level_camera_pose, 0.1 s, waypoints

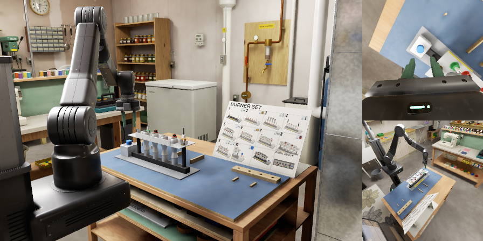R -261 349 1449, 0 100 0, 100 0 1, 38. Base. Camera 524, 0 22 97, 100 2 0
R435587612500600500600500501038 B500500500

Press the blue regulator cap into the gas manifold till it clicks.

R436580611500600500599500487038
